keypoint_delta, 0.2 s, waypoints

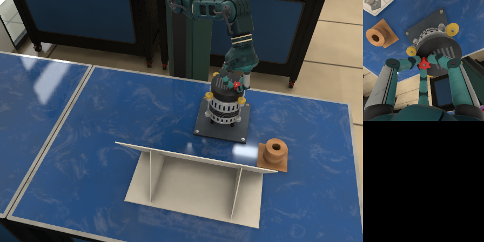R 172 771 769, 0 100 0, -33 0 95, 21, tips 0 -16 151, 17 10 151, -18 10 153. Base. Camera 981, -1 78 63, 100 1 0

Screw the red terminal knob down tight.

R501499502486500483512501515t500534476i458476461m544475457 B500500500
